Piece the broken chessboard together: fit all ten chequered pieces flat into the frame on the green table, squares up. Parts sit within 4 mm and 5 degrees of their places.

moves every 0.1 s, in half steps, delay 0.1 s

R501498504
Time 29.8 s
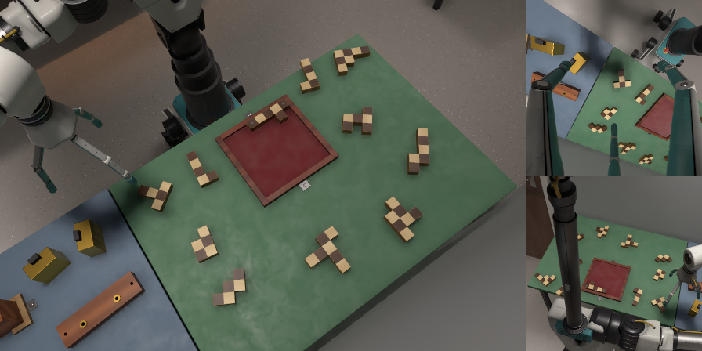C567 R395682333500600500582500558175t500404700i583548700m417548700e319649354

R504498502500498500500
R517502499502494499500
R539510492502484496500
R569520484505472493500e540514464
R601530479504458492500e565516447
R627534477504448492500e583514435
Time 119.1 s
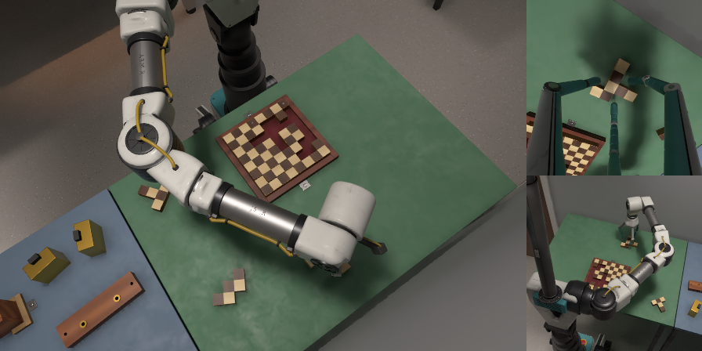C567 R521728298500600500415500448060t500464699i531519699m468518699e436654328

R498532501
R500528503
R500520503
R500510503
hold
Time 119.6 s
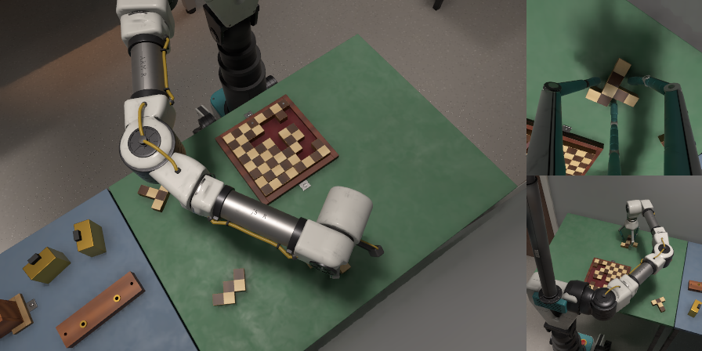C567 R520734297500600500415500447060t500464699i531519699m468518699e436657328

hold
hold
hold
Rt500514500i487492501m510494500
hold
Ri487492500
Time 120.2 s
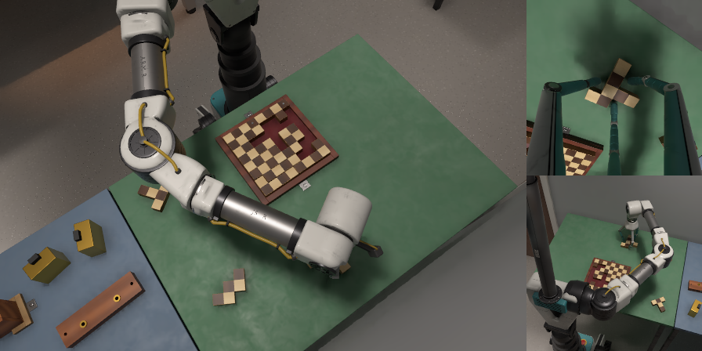C567 R520735297500600500415500447053t500468699i528517699m471517700e436657328

Rt500504500m504498500
Rt500505500i495496499m505497500
Rt500507500i494495499m507496499
Rt500508499i493494498m507495498
Rt500509499i494493498m507494498
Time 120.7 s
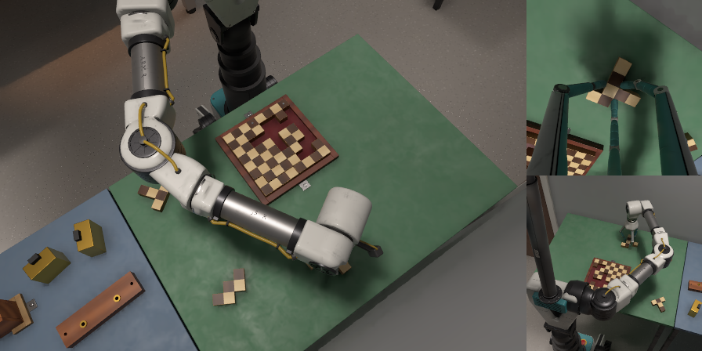C567 R520735297500600500415500447032t500477700i516510700m478513700e436657328

Rt500509497i494492497m507493497
Rt500510496i495491497m507492497
hold
hold
hold
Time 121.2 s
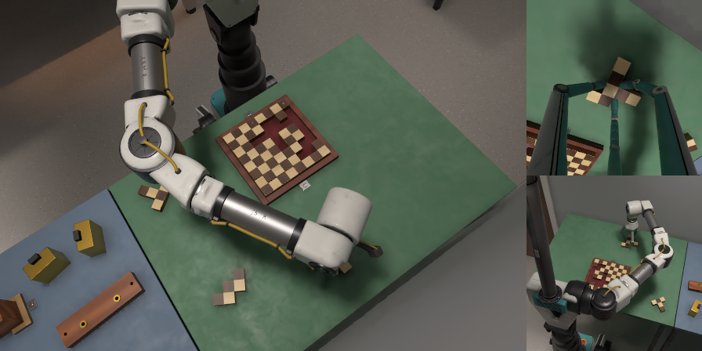C567 R520735297500600500415500447031t500477700i515509700m479513700e436657328

R501484504
R501470504
R501448504
R500436503
R501444502
hold
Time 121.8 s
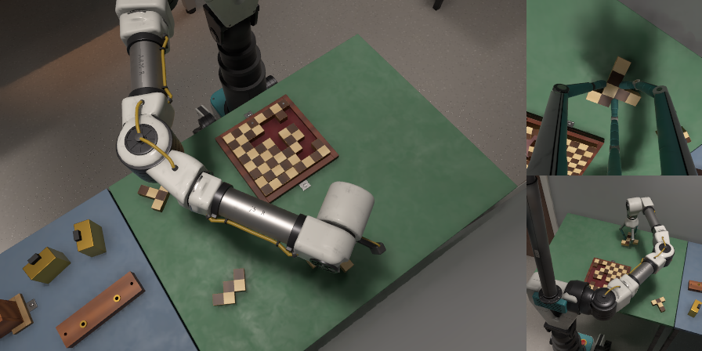C567 R520728297500600500415500447031t500476700i515509700m480513700e436654328

hold
hold
hold
R492494519e486494498
R484492541
R469492570500502500500
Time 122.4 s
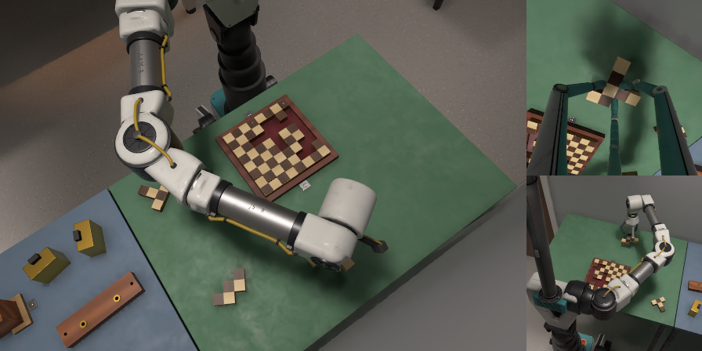C567 R520725298500600500415500447031t500476700i515509700m480513700e436652328

R457494597
R447496618500502500500
R441498633500502500500
R437498641
R437498643501504502500
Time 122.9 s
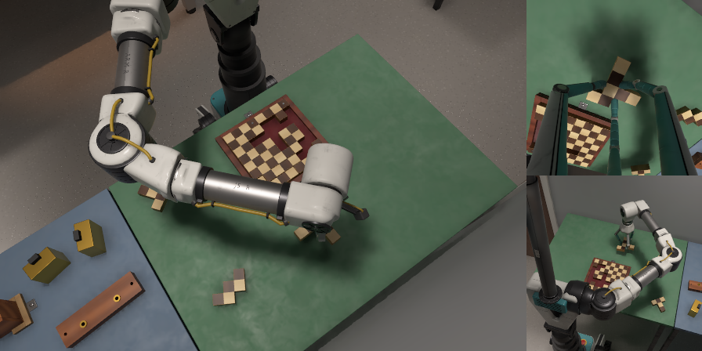C567 R512725315500600499415499448031t500476700i515509700m480513700e423652327

R436498645
R436500645
R436500645503502500500e454500506
R436498645501504502500
R437498643
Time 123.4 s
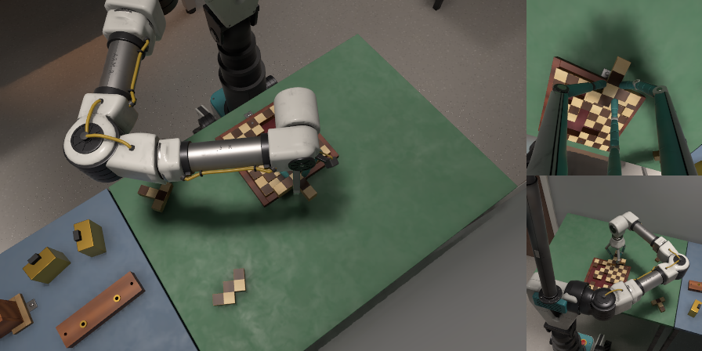C567 R500725343500600498414499449031t500476700i515509700m480513700e412653328

R437498641
R442498630501502502500
R448498615
R461502589
R474508564
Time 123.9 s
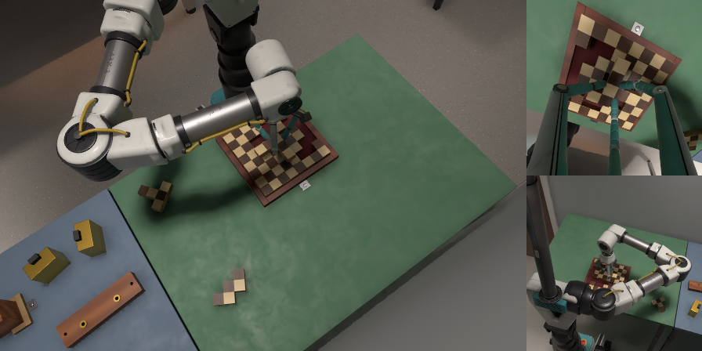C567 R488725369500600498413499451031t500476700i515509700m480513700e410653329

R486510537
R494510518
hold
hold
hold
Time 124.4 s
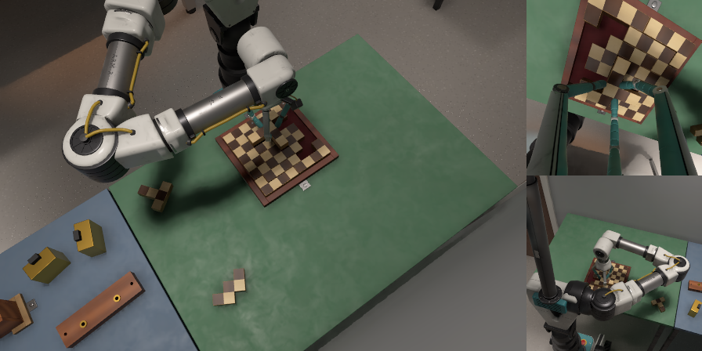C567 R484727377500600499413499451031t500476700i515509700m480513700e412655329

hold
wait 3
R502500503500502500500
hold
R504502502
R501504502
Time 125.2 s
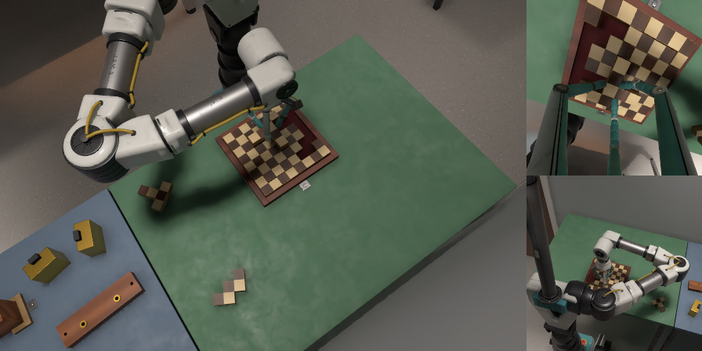C567 R485727377500600499412499452031t500476700i515509700m480513700e412655329

R501508502
R500510503
R500510503
R500508503
R500508503
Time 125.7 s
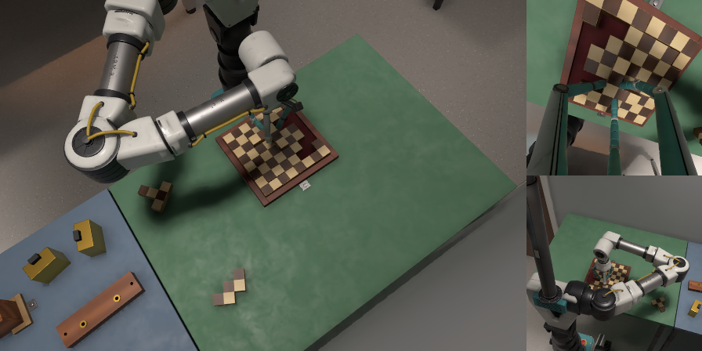C567 R485729376500600499412499452031t500476700i515509700m480513700e412656329

Re490498500
hold
R501500502
hold
hold
hold
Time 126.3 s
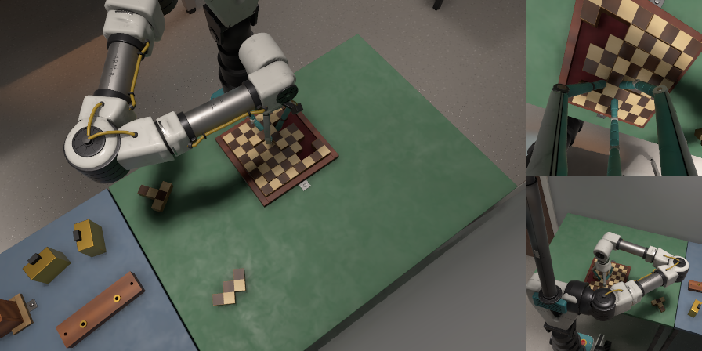C567 R485730376500600499412499452031t500476700i515508700m480513699e412656329

R502500503t500501500i500501500m499500500
Rt500499500i500499500m500500501
Ri501500500m499500500
R500496503t500499500i501500500m499500500
R500492503t500498500i502501500m497501500
R500486503t500498500i503501500m497502500
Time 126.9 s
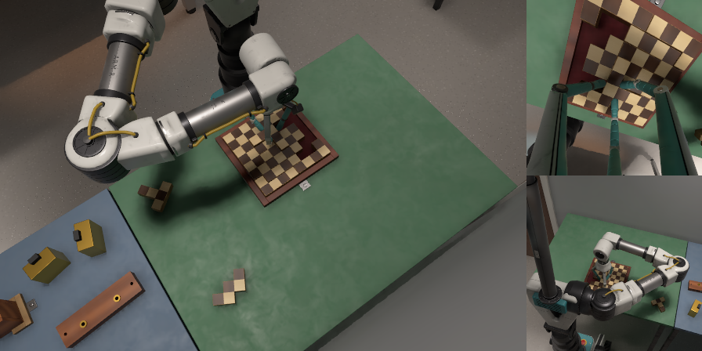C567 R485730376499600499412499452034t500474700i516510700m479514699e412656329

R500478503t500493500i511506500m493504500
R500472503t500496500m495502500
R500472503m498500500
R500476503m500499500
hold
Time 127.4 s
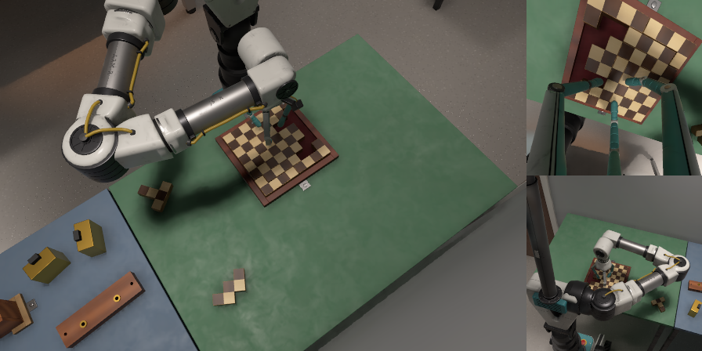C567 R485726376500600499412499452051t500468700i528516700m473516700e412654328

hold
hold
hold
R482504494500506500500t500498500i501501500m498501500
R462508481500514500500
R428508463500524500500
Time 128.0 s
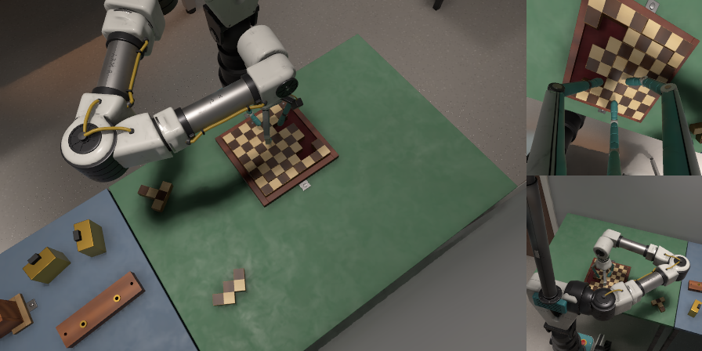C567 R484725376500600499412499452051t500468700i528516700m472516700e411654328

R400504447502532499500
R376502432502540499500
R361500426500544500500
R353498422500546500500
R351498421500548500500
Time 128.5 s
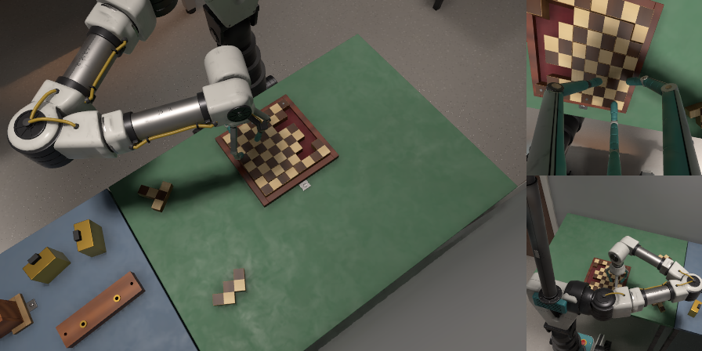C567 R466727365500600500404500472054t500467700i529517700m471517700e381653338

R350498419500548500500
R350498419498548501500
R349498418498548501500
R350496419498548501500e401478639
R361496426498544501500e421486623
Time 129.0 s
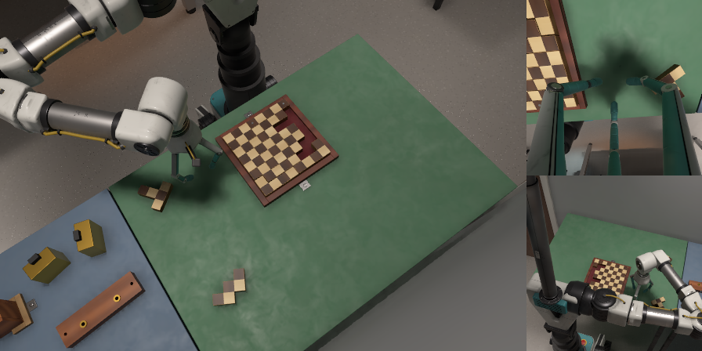C567 R436727349501600500400501504054t500467700i529517700m471517700e349649365

R377498437500538500500e445494599
R407502453500530500500
R437508468500520500500
R465510482498512501500
R484508492
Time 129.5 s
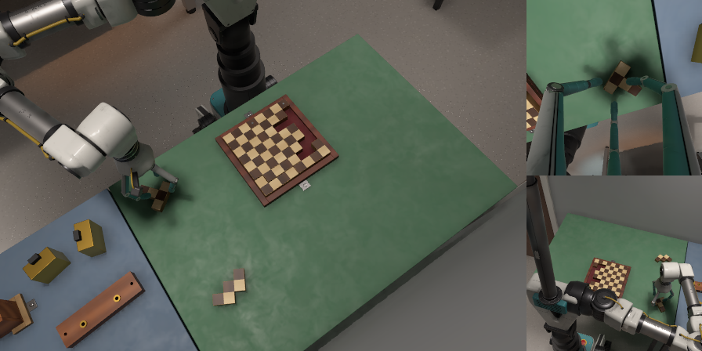C567 R414727337501600500404501528054t500467700i529517700m471517700e338647384

R494504499
hold
hold
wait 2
R502506499
R503516498
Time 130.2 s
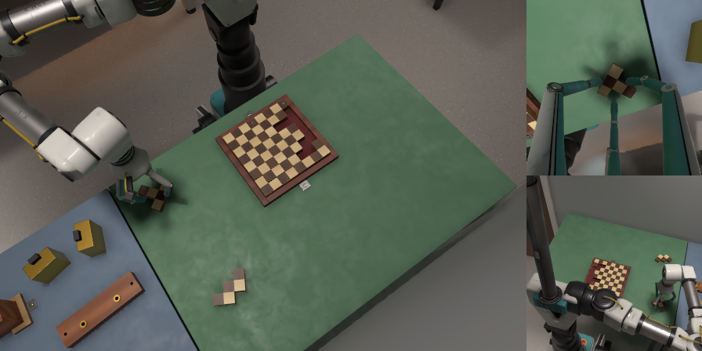C567 R411729336500600500405500531054t500467700i529517700m471517700e337646385

R503526498
R502530499
R500526500
R500520503
R500512503
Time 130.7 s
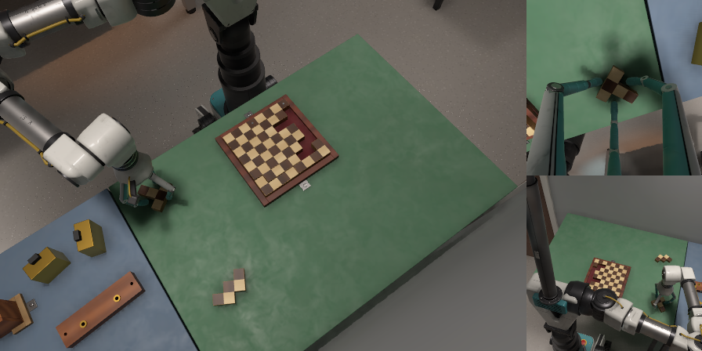C567 R412733335500600500405500531054t500467700i529517700m471517700e338646383

hold
hold
hold
hold
Rt500504500i486492500m514492500
hold
